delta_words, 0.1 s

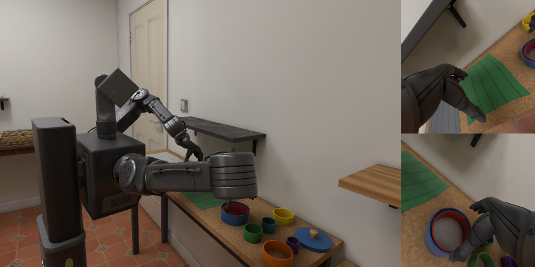R 159 436 828, 2 99 14, 78 -11 61, 81, tips 13 -17 99, 17 94 102, 3 97 101, -11 97 98, -24 95 81. L -21 348 996, 0 100 0, -77 0 -64, 81, tips 13 10 103, 18 -89 104, 3 -90 105, -11 -90 102, -24 -88 86. Base. Camera 519, 1 20 98, 100 -3 0

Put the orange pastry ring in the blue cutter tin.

R right 13 near 31 tipnear 2 ccw 8t499500501i500503498m500500500r500500500l500501499 L near 1 tipaway 0 B500500500
